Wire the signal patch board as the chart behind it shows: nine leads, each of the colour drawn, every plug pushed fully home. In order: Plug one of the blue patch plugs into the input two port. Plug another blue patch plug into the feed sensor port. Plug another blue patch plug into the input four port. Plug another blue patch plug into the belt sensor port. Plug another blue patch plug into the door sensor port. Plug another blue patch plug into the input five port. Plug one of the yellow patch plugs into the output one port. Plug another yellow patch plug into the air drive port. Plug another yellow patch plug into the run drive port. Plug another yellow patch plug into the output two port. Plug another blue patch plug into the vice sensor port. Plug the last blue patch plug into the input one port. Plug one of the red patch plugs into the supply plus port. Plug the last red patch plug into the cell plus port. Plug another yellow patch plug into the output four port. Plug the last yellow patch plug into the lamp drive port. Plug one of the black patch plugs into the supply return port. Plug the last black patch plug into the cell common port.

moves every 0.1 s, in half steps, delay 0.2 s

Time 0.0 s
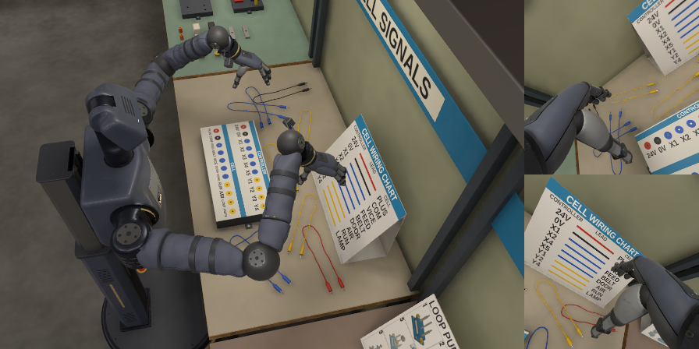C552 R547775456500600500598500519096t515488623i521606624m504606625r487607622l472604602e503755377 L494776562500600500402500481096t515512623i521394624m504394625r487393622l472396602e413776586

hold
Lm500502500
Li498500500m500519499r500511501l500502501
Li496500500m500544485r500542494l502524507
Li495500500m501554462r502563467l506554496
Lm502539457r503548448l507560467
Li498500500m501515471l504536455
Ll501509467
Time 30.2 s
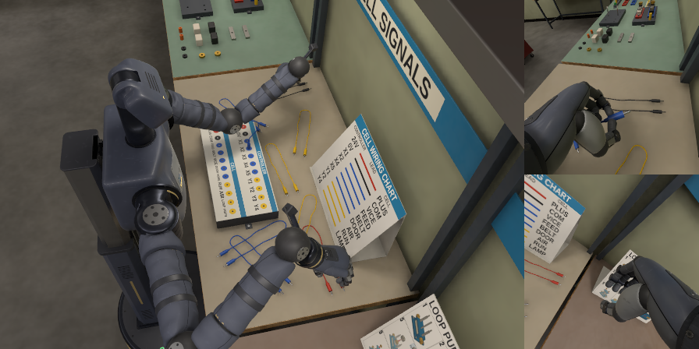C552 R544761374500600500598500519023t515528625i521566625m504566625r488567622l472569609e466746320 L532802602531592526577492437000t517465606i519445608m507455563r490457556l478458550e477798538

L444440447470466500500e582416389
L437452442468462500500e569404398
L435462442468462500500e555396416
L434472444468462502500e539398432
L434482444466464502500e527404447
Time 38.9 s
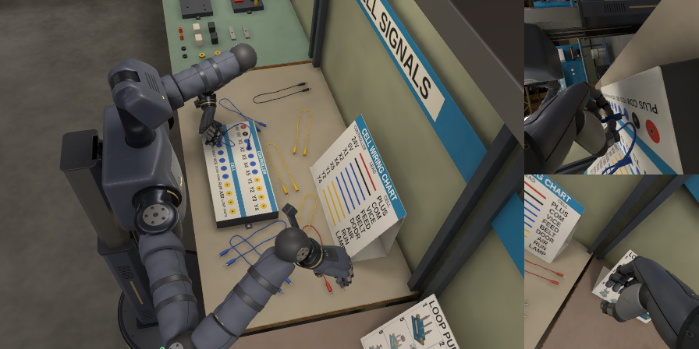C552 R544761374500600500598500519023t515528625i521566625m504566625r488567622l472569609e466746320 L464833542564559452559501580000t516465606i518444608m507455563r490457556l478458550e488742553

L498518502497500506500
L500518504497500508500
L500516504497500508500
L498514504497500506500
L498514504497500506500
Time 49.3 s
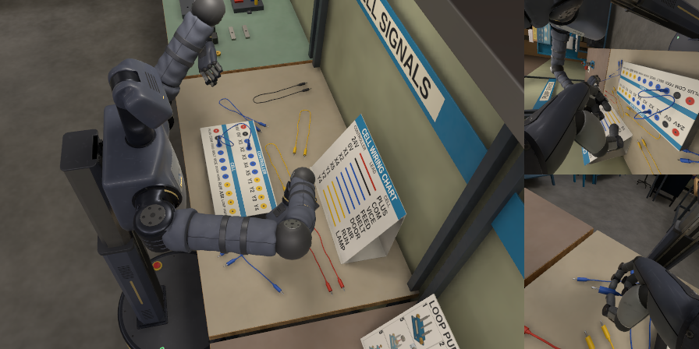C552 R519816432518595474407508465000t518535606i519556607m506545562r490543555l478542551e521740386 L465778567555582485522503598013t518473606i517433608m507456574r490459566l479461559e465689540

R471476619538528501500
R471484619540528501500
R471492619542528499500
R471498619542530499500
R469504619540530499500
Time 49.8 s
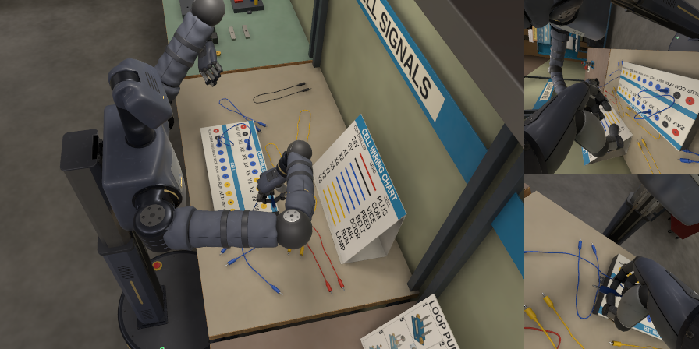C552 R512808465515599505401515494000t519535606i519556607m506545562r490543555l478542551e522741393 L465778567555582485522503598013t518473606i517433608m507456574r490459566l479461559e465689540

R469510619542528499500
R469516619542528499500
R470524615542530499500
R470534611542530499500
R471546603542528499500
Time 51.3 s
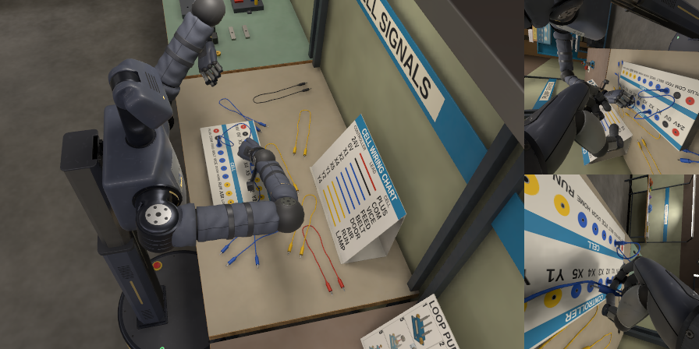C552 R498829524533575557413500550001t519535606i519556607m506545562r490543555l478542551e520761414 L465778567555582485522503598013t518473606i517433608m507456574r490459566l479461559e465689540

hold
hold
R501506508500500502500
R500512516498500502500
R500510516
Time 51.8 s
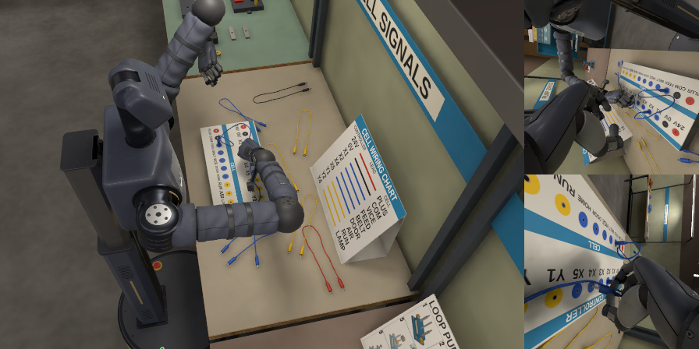C552 R498829524533575557413500550001t518535606i519556607m506545562r490543555l478542551e520762415 L465778567555582485522503598013t518473606i517433608m507456574r490459566l479461559e465689540

R499506512
R501506508t500508496i501493496
R501506506
R502504500
R503504494502500498500
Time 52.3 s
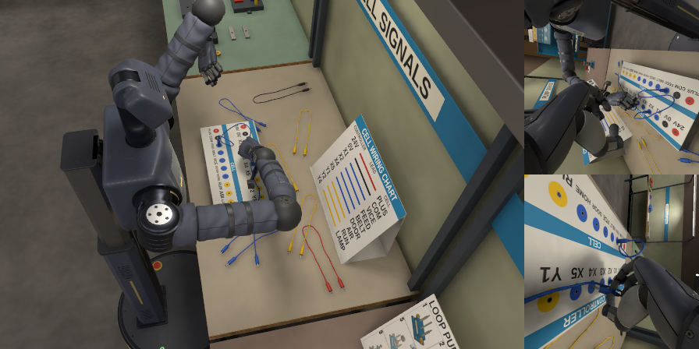C552 R498832527532576556413500550001t518535606i519556607m506545562r490543555l478542551e519765418 L465778567555582485522503598013t518473606i517433608m507456574r490459566l479461559e465689540

R501502490511500493500e502510480
R497500490522500489500e500530466
R493498489528500485500t501508496i502492496
R493498489526500485500t501510495i502490495
R496498487517500492500t501512494i502489494
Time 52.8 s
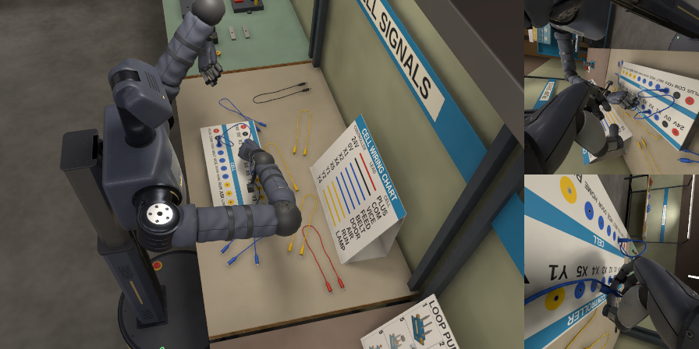C552 R498832526537568564413500550000t518535606i519556607m506545562r490543555l478542551e518771411 L465778567555582485522503598013t518473606i517433608m507456574r490459566l479461559e465689541

R496500487506500497500t502513493i502487492
R496502487t502515492i503486491
R496502487t502513493i503487492
R497504492t502515492i503486491
R500504496t502516491i503484490
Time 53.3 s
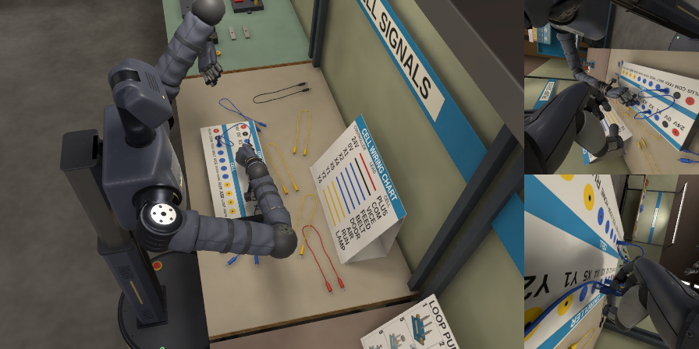C552 R497831523540558571413500550000t517536606i519556608m506545562r490543555l478542551e516780404 L465778567555582485522503598013t518473606i517433608m507456574r490459566l479461559e465689541

R502504498
R502506500 L502500500
Rt502517490i503483489
hold
hold
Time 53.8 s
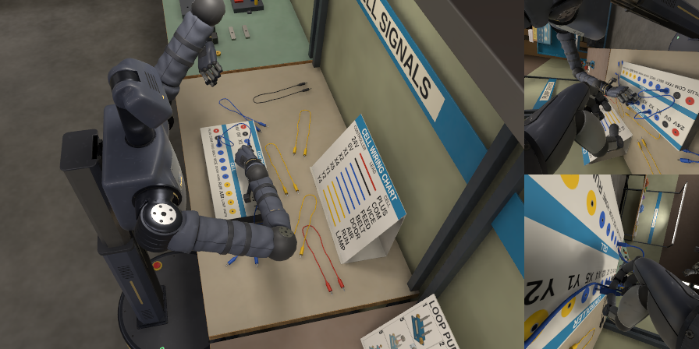C552 R496831523540558571413499550000t517536606i519557609m506545562r490543555l478542551e516780404 L465778567555582485522503598013t518473606i517433608m507456574r490459566l479461559e465689541

R504508499500500502500t504521487i505480485
R506514499500500504500t504522486i505479484 L498500500
R506518499499500506500
R504516497499500506500i505478484
R504518497497500506500
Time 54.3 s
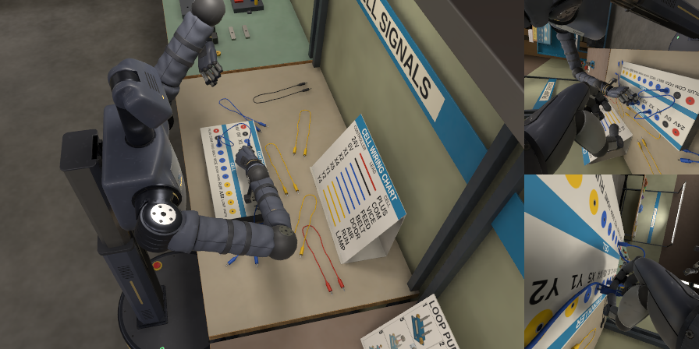C552 R497832523539559571413497550000t517536606i518557609m506545562r490543555l478542551e517778405 L465778567555582485522503598013t518473606i517433608m507456574r490459566l479461559e465689541

R504520497497502508500
R503520494499502508500
R503520494499500508500
R505516495
R505514495498500504500
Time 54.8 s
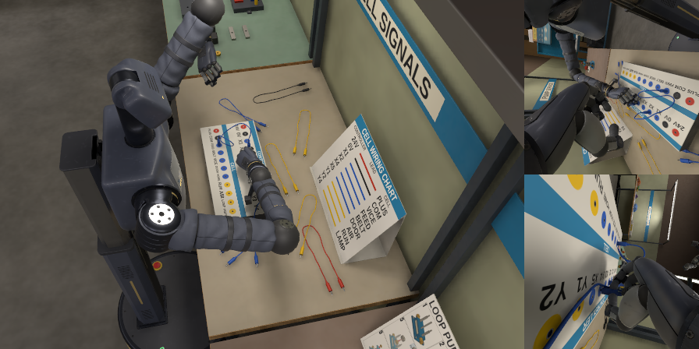C552 R497834523535561571414491550000t515537606i518557609m506545562r490543555l478542551e519772407 L465778567555582485522503598013t518473606i517433608m507456574r490459566l479461559e465689541

R501516494496500500500
R501516492497500492500
R503518492497500488500 L504500499
R505518493497502488500
R505520495497502494500
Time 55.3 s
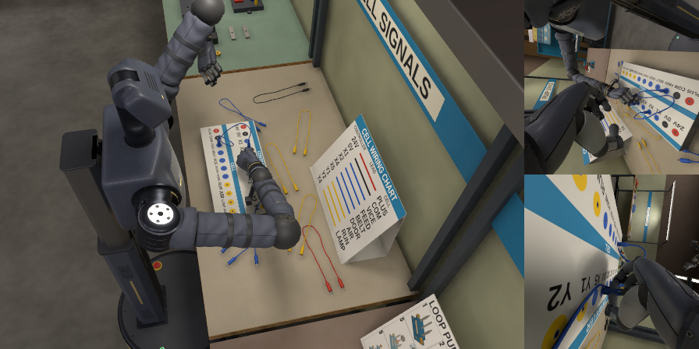C552 R497834523536560572413493549000t515537606i518557609m506545562r490543555l478542551e517777405 L465778567555582485522503598013t518473606i517433608m507456574r490459566l479461559e465689541

R504520497496500501500
R504516497
R502512498
hold
R502512498
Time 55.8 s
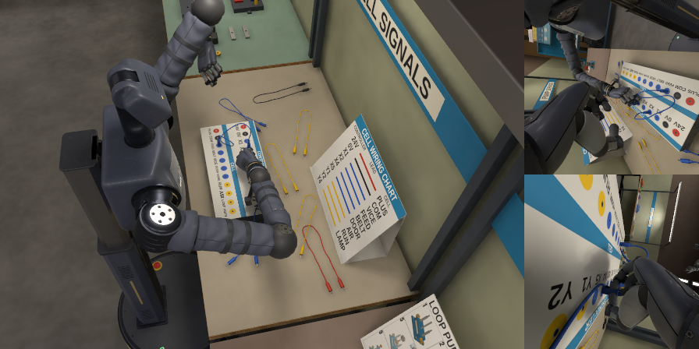C552 R497834523538559571413495550000t515537606i518557609m506545562r490543555l478542551e516779405 L465778567555582485522503598013t518473606i517433608m507456574r490459566l479461559e465689540

hold
L500500502
hold
R500506498500500500500t505514491i504484488m500499503r500499502l500499501
R500500500t503501498i501498496m500498507r500498506l501498505
Rt502492500i499508498m500501508r500498509
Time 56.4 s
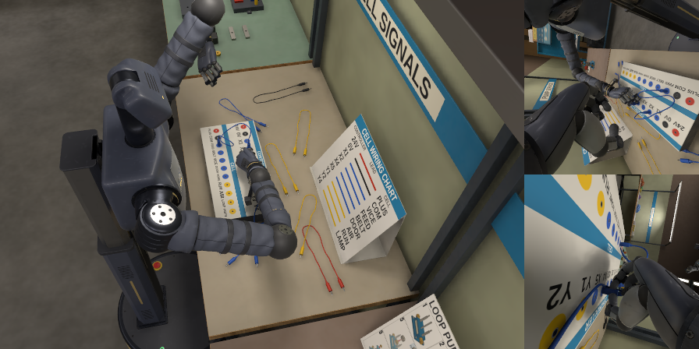C552 R497834523538560571413495550000t515537606i518557609m506545562r490543555l478542551e516779404 L465778567555582485522503598013t518473606i517433608m507456574r490459566l479461559e465689541

R499498496t502491501i499510499m500500508
R497478488t501490502i499510500r500499505l500500502
R495456477498500500500t500496501i499504501m500499503r500500502e507486473
R495436461496500501500i500500501r500500501l500500502
R495422445492496501500t500501500
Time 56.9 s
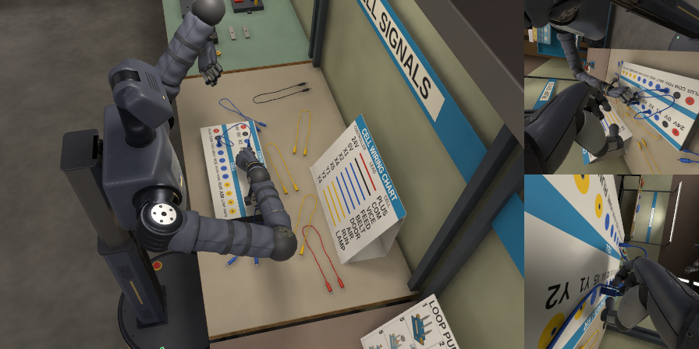C552 R496831521538560571413496550014t517527607i517568607m506544573r490540566l478540557e517779401 L465778567555582485522503598013t518473606i517433608m507456574r490459566l479461559e465689541

R499424425479492504500i500499500
R503434414465488506500l500500501e522392456
R506450406457482507500e510414455 L500500500
R506460400453478508500e501438456
R510470399450478510500l501499501e498452466
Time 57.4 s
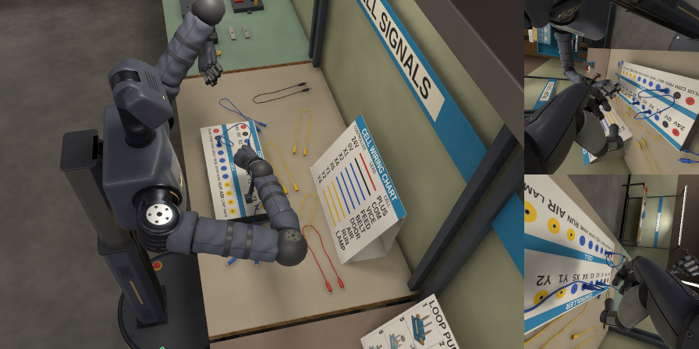C552 R496813502531574560410502544013t517527607i517567608m507543574r490541566l478540559e521757388 L465778567555582485522503598013t518473606i517433608m507456574r490459566l479461559e465689541

R512482399448480510500
R512492403448480510500
R511496407448480510500
R513504409448480510500
R513512409446480510500
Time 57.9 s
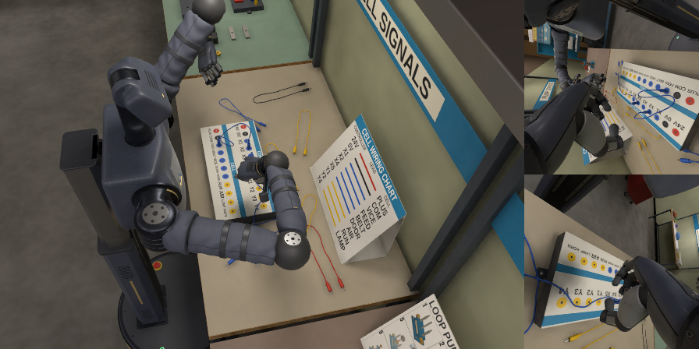C552 R498808473516595526403510523013t517527607i517567608m507543574r490540566l479539560e521746381 L465778567555582485522503598013t518473606i517433608m507456574r490459566l479461559e465688541

R513522411446480510500
R513534413449478508500
R512552417449478508500
R511570425451480508500
R507582442459484507500
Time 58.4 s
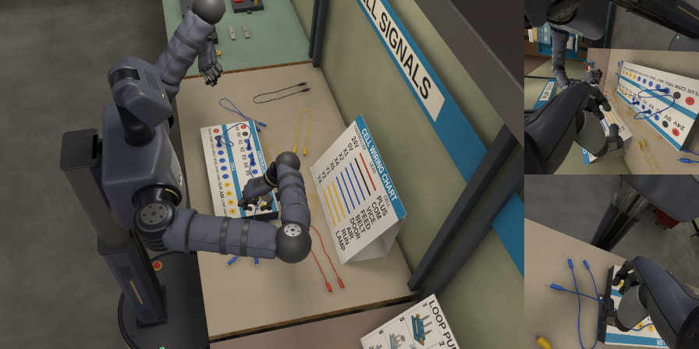C552 R501815447507598481400507499013t517527607i517567608m507543574r490540566l479539560e522745386 L465778567555582485522503598013t518473606i517433608m507456574r490459566l479461559e465688541

R505590460469488504500
R503582476482494502500
R501566488494498501500
R500540496
R498516500
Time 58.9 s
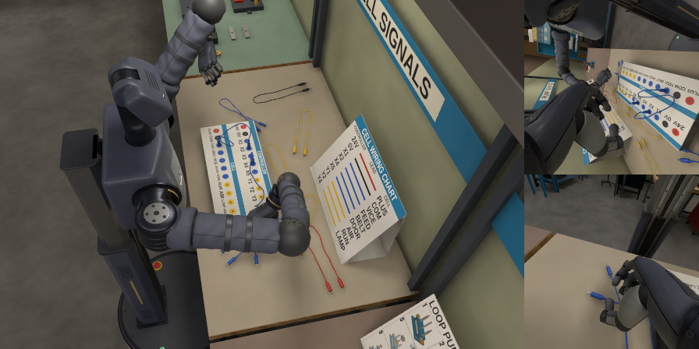C552 R502836434506589455401500487013t517527607i517567608m507543574r490540566l479539560e522757395 L465778567555582485522503598013t518473606i517433608m507456574r490459566l479461559e465688541

hold
hold
R495510489
R489520478
R487530474500502500500
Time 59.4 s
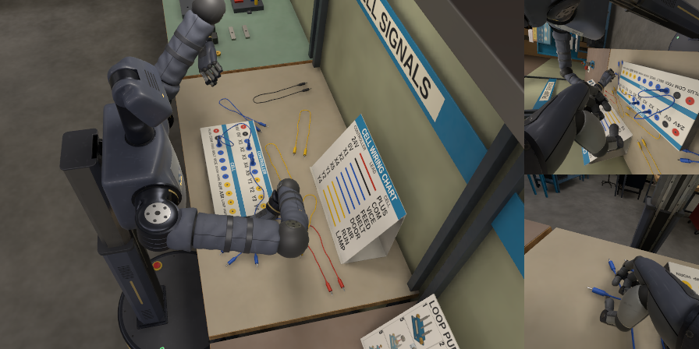C552 R502840434506589455401500487013t517527607i517567608m507543574r490540566l479539560e522759394 L465778567555582485522503598013t518473606i517433608m507456574r490459566l479461559e465688541

R489536476
R494538485
R497534494
R498526500
R500518500
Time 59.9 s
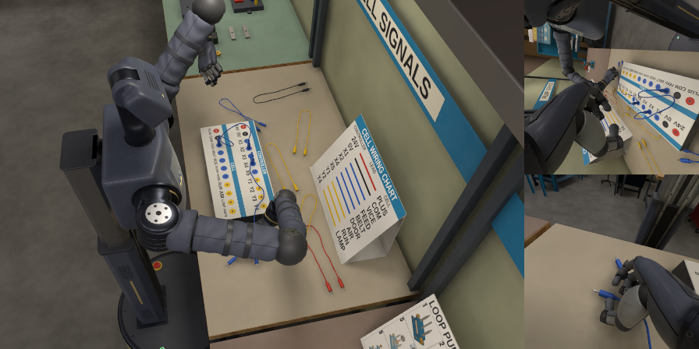C552 R499849428505589455401500488013t517527607i517567608m507543574r490540566l479539560e521764392 L465778567555582485522503598013t518473606i517433608m507456574r490459566l479461559e465688541

R500510500
hold
hold
hold
Rt500505500i501495500
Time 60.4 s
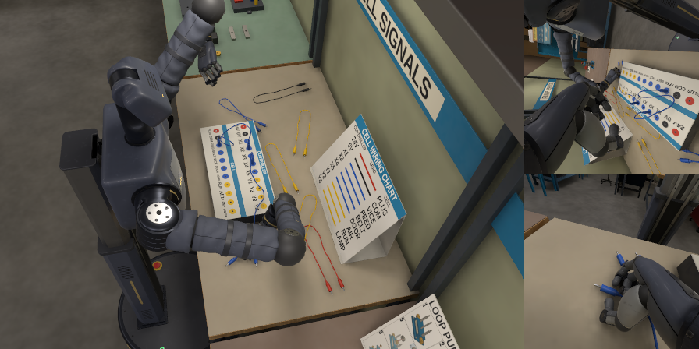C552 R499851428505589455401500488013t518527606i517567608m507543574r490540566l479539560e520766393 L465778567555582485522503598013t518473606i517433608m507456574r490459566l479461559e465688541

hold
Ri500495500
Ri500495500
hold
Rt499502500i501496500
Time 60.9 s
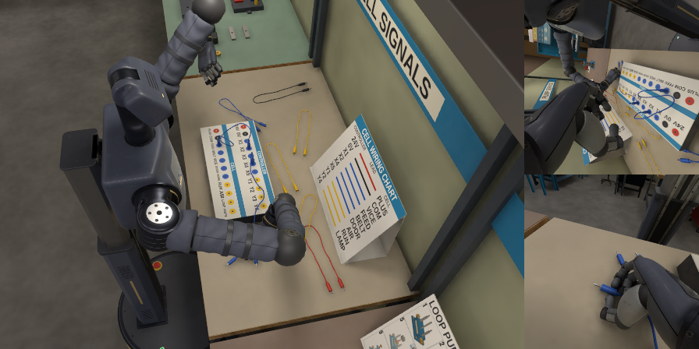C552 R499852428505589455401500488005t519532606i518561607m507543574r490540566l479539560e520766393 L465778567555582485522503598013t518473606i517433608m507456574r490459566l479461559e465688541

Rt499503501i501496501
Rt499503501i500496501
Rt499502499i500497499
Rt500511494i502490494m500500498r500500498l500500498
Rt501518490i503484490m500500497r500500497
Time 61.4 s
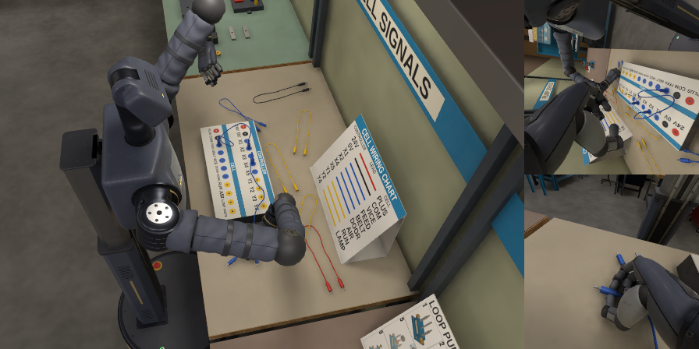C552 R499851428505589455401500488002t518533607i519557608m507543574r490540566l479539560e520765393 L465778567555582485522503598013t518473606i517433608m507456574r490459566l479461559e465688541

Rt502519490i503483489m500500497r500500497l501500497
Rt502519490m500500497r500500497
Rm500500497r500500497l501501497
Rm500500497r500500497
Rm500500497r500500497l500500498
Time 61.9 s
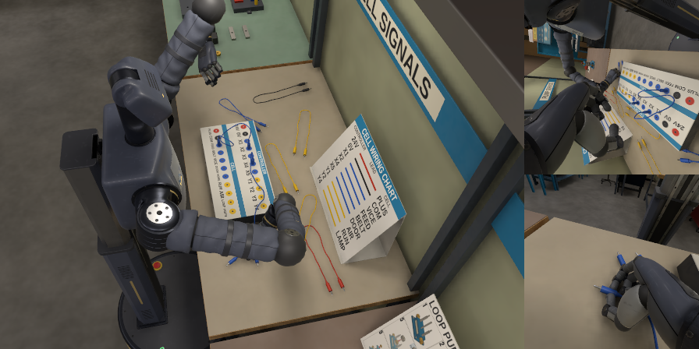C552 R499852428505589455401500488000t518535606i519555607m507543569r490540562l479539556e520766393 L465778567555582485522503598013t518473606i517433608m507456574r490459566l479461559e465688541

Rm500500497r500500497l500500498
hold
R500498498m500500497r500501498l500501498
R500472500
R500442504t501516491i503486491m500501498r499501498
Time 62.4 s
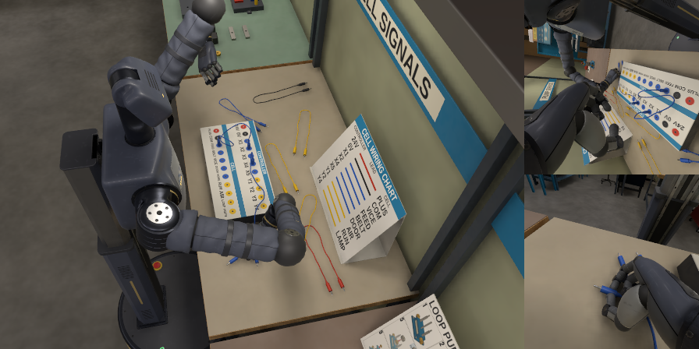C552 R499852428505589455401500488000t518535606i519555607m507544565r490541558l479540552e520765393 L465778567555582485522503598013t518473606i517433608m507456574r490459566l479461559e465688541

R494414515t501512494i502489494m500501498l500501499
R489400527t500508497i501493497r500501499
R484396546508500501500t501509496i502492496m500501499l500501499
R480400566516500502500t501511494i502490494m500501500r500502499
R474414581524500505500t502512493i502489493
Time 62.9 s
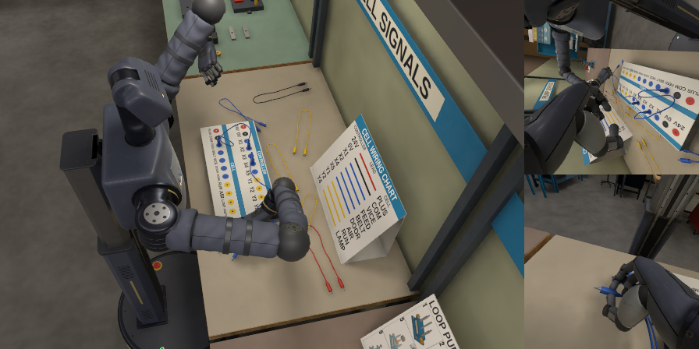C552 R497829435505591458401500488000t517535607i519556608m507545562r490542556l478542551e522753391 L465778567555582485522503598013t518473606i517433608m507456574r490459566l479461559e465688541

R468430595530498506500t502514492i500487492
R463448602532498506500t502515491i501486491
R462460608533498506500t502517490i503485490
R464472612535498506500
R462482612537498509500i503485491
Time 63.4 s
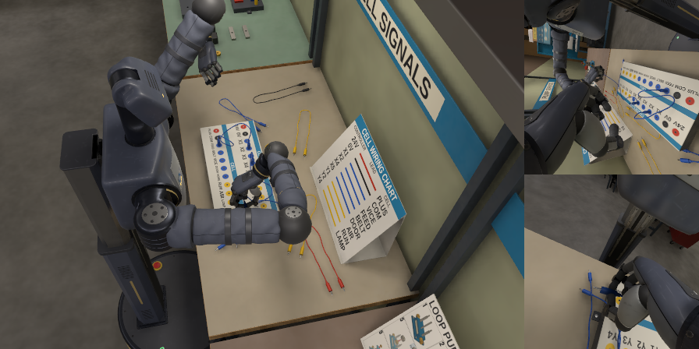C552 R489811462502599484401500486000t517535606i519555607m507545562r490543555l478542550e523748401 L465778567555582485522503598013t518473606i517433608m507456574r490459566l479461559e465688541

R462490614537496509500
R462494614537498507500
R462502614540498505500
R462508614540498505500
R462514614539498507500
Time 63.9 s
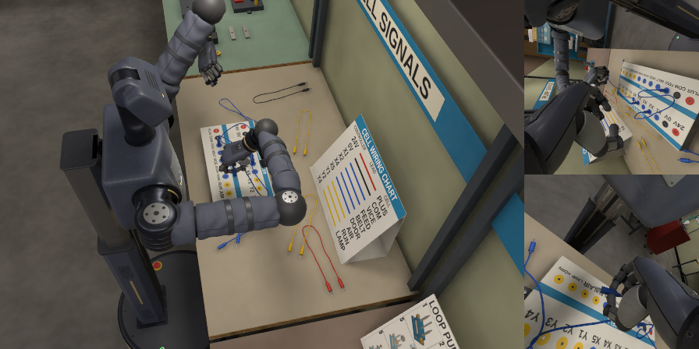C552 R478808494496598518401499483000t517535606i519555608m507545562r490543555l478542550e520754418 L465778567555582485522503598013t518473606i517433608m507456574r490459566l479461559e465688541

R464520614541498507500
R464530612542496505500
R465542606542496505500
R471558591537498507500
R477568572532500504500
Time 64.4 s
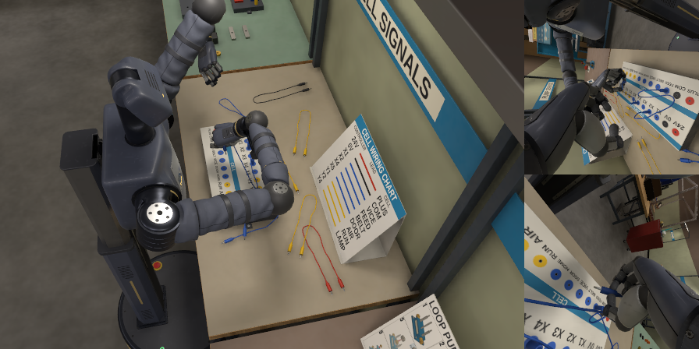C552 R468814526489585551402499480000t517535606i519555608m507545562r490543555l478542550e512768433 L465778567555582485522503598013t518473606i517433608m507456574r490459566l479461559e465688541

R487564543520500502500
R494552517
R497534506504500499500t502515492i503486492
R500520502t502510495i502490495
R500510502t501508496i501493496
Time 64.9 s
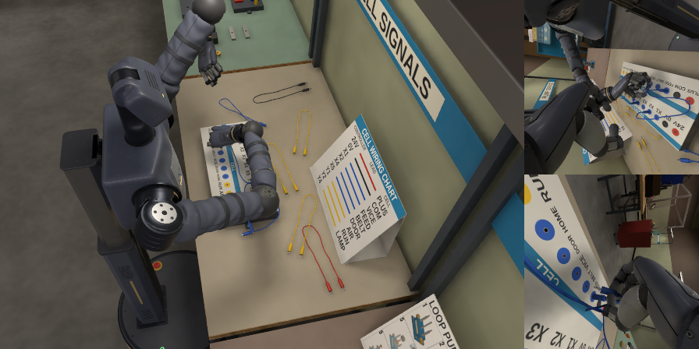C552 R464828538486576564402500479000t517535606i519555608m507545562r490543555l478542550e504780438 L465778567555582485522503598013t518473606i517433608m507456574r490459566l479461559e465688541

R500506500
R500502500
hold
hold
hold
hold
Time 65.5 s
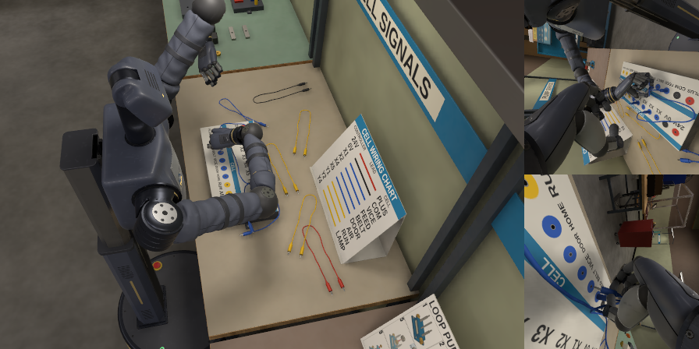C552 R464829538487575564402500479001t517535606i519556608m507545562r490543555l478542550e504781438 L465778567555582485522503598013t518473606i517433608m507456574r490459566l479461559e465688541

R498504500496500500500
R498508502492500499500
R498508504e489508511
R498506504e487518504
R496504503
R496504503
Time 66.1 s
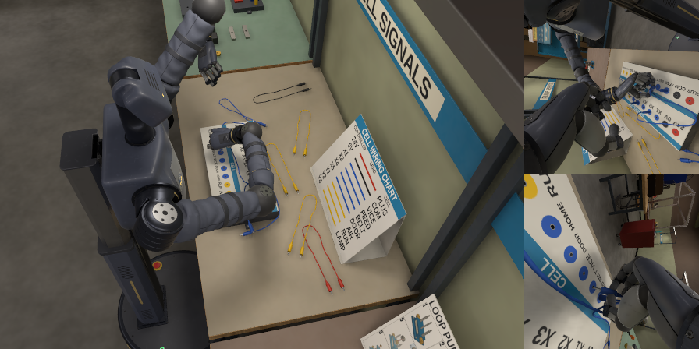C552 R464831539487578562402500479001t517535606i519556608m507545562r490543555l478542550e502782440 L465778567555582485522503598013t518473606i517433608m507456574r490459566l479461559e465688541

R495506505
R495506505
R495504505
hold
hold
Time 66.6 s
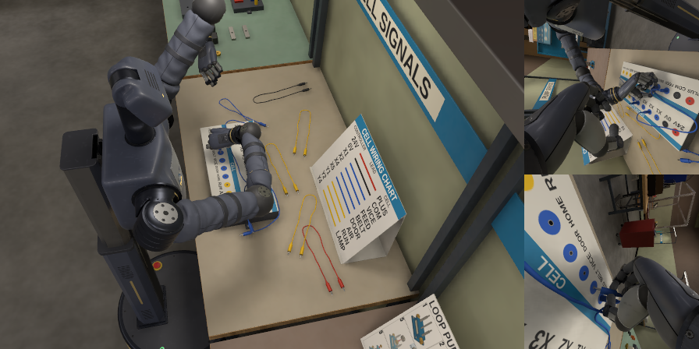C552 R463832540487578562402500479001t517535606i519556608m507545562r490543555l478542550e501783441 L465778567555582485522503598013t518473606i517433608m507456574r490459566l479461559e465688541

hold
R500492500
R500486500
R502490496
R505496493
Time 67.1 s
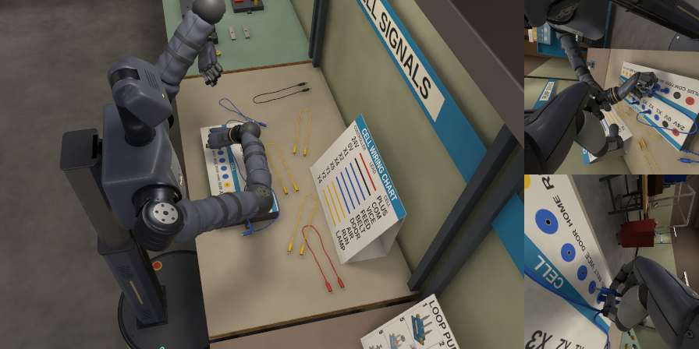C552 R463831540487578562402500479001t517535606i519556608m507545562r490543555l478542550e501782441 L465778567555582485522503598013t518473606i517433608m507456574r490459566l479461559e465688541

R505498495
R502500496
hold
R500500498
hold
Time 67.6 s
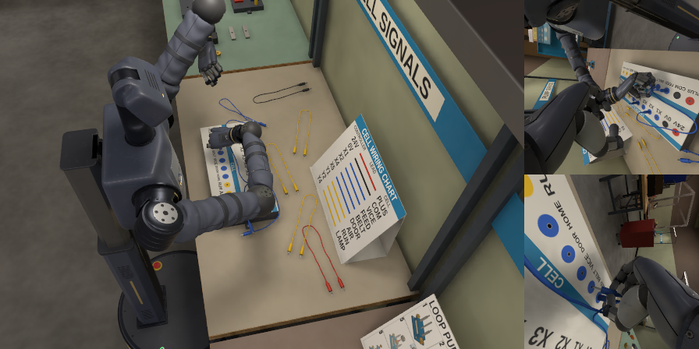C552 R463830539487578562402500479001t517535606i519556608m507545562r490543555l478542550e502782440 L465778567555582485522503598013t518473606i517433608m507456574r490459566l479461559e465688541

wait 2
B500500501
R502500498 L498500500 B500500503
R504500497 L496500501 B500500506
R506500497500502500500 L492500503500498500500 B500500509
R506500497 L489500505500496500500 B500500512
R509500495500504500500 L487500504 B500500515
